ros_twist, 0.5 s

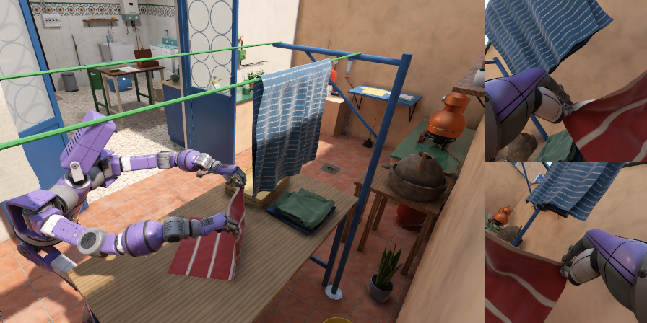R 855 -92 242, 63 32 -70, 63 32 71, 0, tips 17 49 121, 23 56 125, 4 53 124, -12 51 122. L 818 201 242, 69 -16 -71, -69 16 -71, 0, tips 18 -48 121, 22 -58 126, 5 -51 123, -13 -50 121. Base. Camera 1040 -853 995, -18 85 -50, 97 22 4

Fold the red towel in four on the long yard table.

right_twist: {linear: {x: 0.000, y: 0.000, z: -0.001}, angular: {x: 0.00, y: 0.00, z: 0.00}}
right_gripper: {position: 0.000}
right_thumb: {thumb_x: 0.000, thumb_y: 0.000, thumb_z: 0.000}
right_index: {index_x: 0.000, index_y: 0.000, index_z: 0.000}
right_middle: {middle_x: 0.000, middle_y: 0.000, middle_z: 0.000}
right_ring: {ring_x: 0.000, ring_y: 0.000, ring_z: 0.000}
left_twist: {linear: {x: -0.001, y: 0.000, z: 0.000}, angular: {x: 0.00, y: 0.00, z: 0.00}}
left_gripper: {position: 0.000}
left_thumb: {thumb_x: 0.000, thumb_y: 0.000, thumb_z: 0.000}
left_index: {index_x: 0.000, index_y: 0.000, index_z: 0.000}
left_middle: {middle_x: 0.000, middle_y: 0.000, middle_z: 0.000}
left_ring: {ring_x: 0.000, ring_y: 0.000, ring_z: 0.000}
cmd_vel: {linear: {x: 0.000, y: 0.000}, angular: {z: 0.000}}
